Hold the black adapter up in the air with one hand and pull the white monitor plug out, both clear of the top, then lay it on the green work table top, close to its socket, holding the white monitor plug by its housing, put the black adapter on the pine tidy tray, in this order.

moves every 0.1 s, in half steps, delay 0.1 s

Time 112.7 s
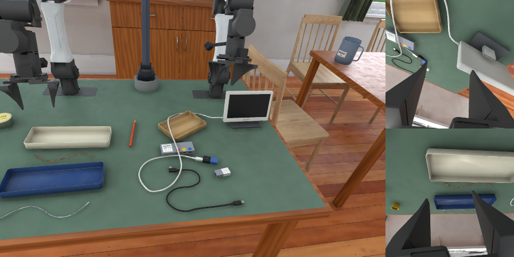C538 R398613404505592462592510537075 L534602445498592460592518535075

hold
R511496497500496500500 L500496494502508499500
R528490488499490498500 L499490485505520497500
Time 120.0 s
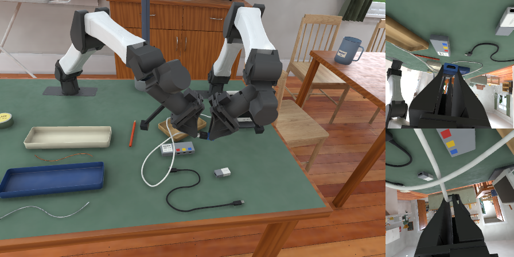C538 R514618394576564501496503600010 L523620394427568496499493400021

R417524477510518527500 L590536502505492464500
R408526473509520529500 L600540502506490460500
R402530472511522532500 L609542502507490456500
R395532468512524534500 L614544504505488454500
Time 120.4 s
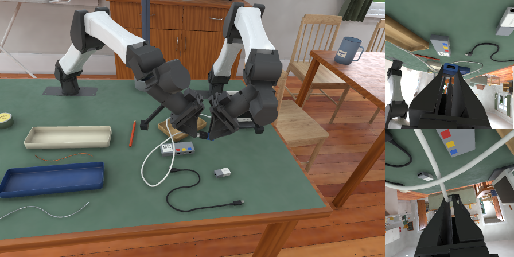C538 R514618394576565501496503600010 L524620394427568496499493400021

R391532467512526536500 L619544503506488452500
R420516474 L581530504
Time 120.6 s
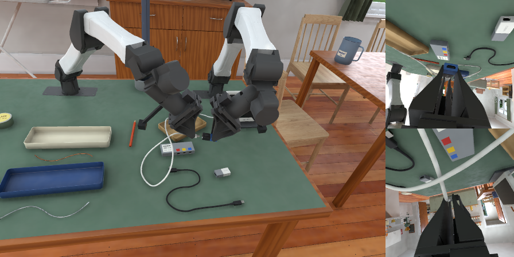C538 R509620393572569500500500600010 L529622394433574495501494400021

hold
L505504497500502492500
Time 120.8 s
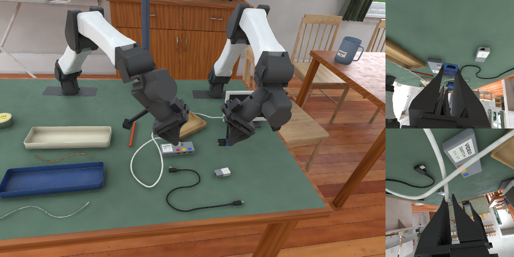C538 R500623388566575496508498600010 L539625395441581494505496400021

hold
hold
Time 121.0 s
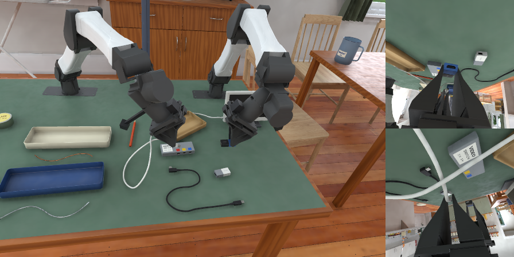C538 R500623388566575496508498600010 L539626395443582495504496400021

R496494509499500504500
hold
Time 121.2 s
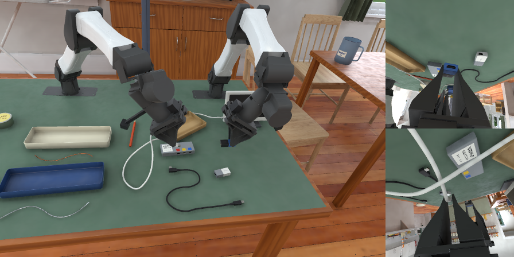C538 R500623389565576497508497600010 L539626395444582495504496400021

hold
R507504504500500502500
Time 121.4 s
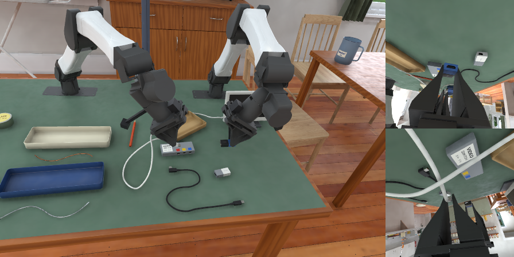C538 R500623389565576496508498600010 L539626395444582495504496400021

R522514501498500501500
R541528500496498501500
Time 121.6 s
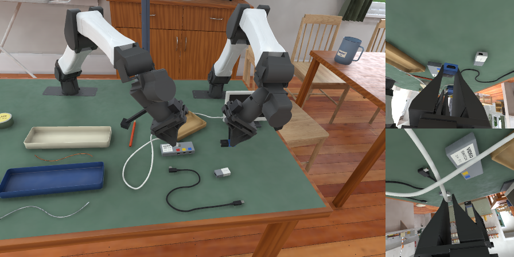C538 R500623389565576496508498600010 L539626395444582495504496400021

R552542498494498499500
R554552499494498499500
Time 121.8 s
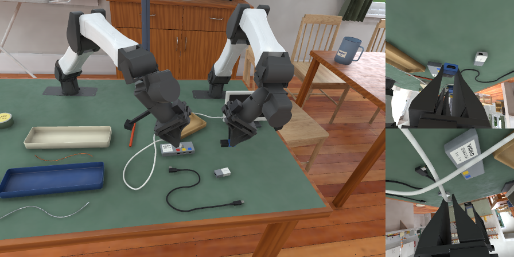C538 R504625389565576495507500600010 L539626395444582495504496400021

R546554497496498499500
R538548495496498499500
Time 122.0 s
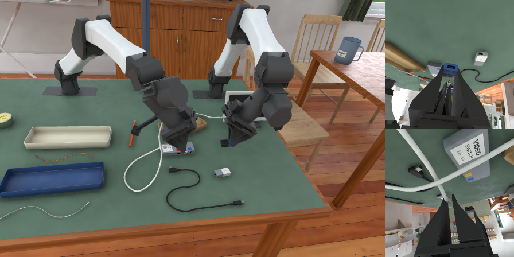C538 R509629389565576495507502600010 L539626395444582495504496400021

R530542495
R521534497
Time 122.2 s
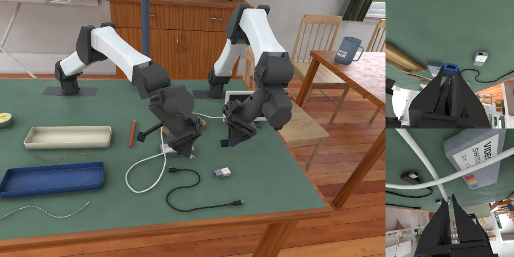C538 R512633389565576494506502600010 L539626395444582495504496400021

R515530498498500500500
R511524499
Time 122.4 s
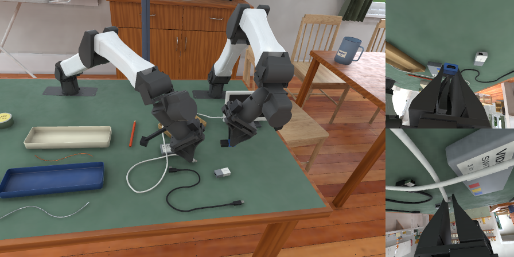C538 R514638389565576494506503600010 L539626395444582495504496400021

R507522498498500500500
hold
